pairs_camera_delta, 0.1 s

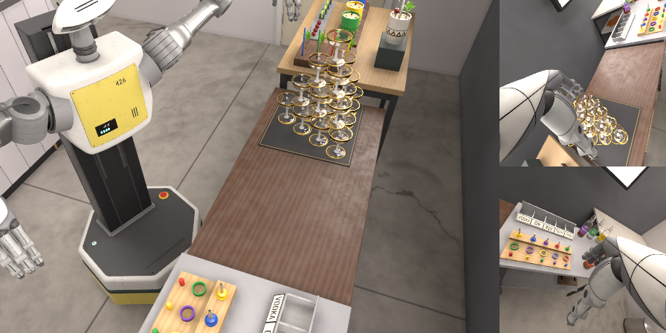R -442 148 748, 0 69 72, 72 50 -48, 104, tips 9 -10 133, 25 112 135, 7 113 135, -11 113 131. L 112 -530 1318, 0 70 72, -51 -62 60, 104, tips 9 10 133, 25 -112 135, 7 -113 136, -11 -43 71. Base. Camera 1043, 0 -69 -72

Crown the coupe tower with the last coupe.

done
